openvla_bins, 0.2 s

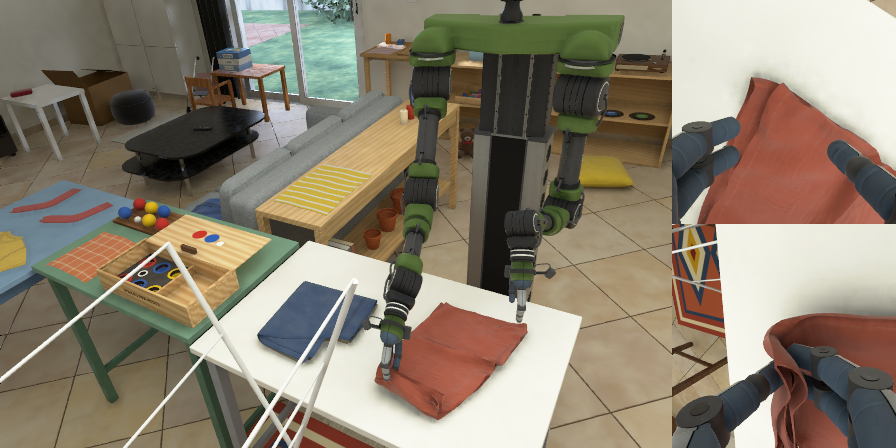R 131 381 1284, -10 99 10, 38 -6 92, 0, tips 0 -5 145, 12 10 148, -12 11 148. L 501 229 1393, 9 87 48, -21 48 -85, 64, tips 0 41 145, 12 -40 147, -12 -40 146. Base. Camera 1852, -9 -85 -52

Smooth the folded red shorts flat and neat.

128 128 128 128 128 128 0 128 128 128 128 128 128 128 128 128 113 140 124 131 130 129 149 128 131 128 128 126 128 128 125 128 128 128 128
